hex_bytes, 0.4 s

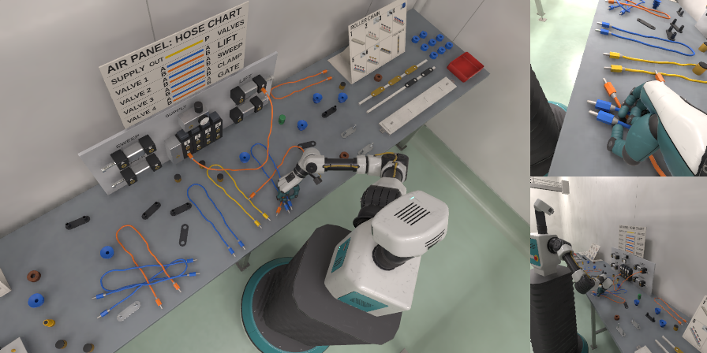R 261 1438 576, 12 93 -34, -94 0 -33, 4, tips 18 33 104, 18 61 106, 7 43 73, -10 40 65, -21 39 58. Base. Camera 2301, 10 90 43, 99 -11 0

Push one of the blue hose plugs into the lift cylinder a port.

7F08018407ED7FF7FBE878008008007FA80A80D800800800800800800800800800800800800
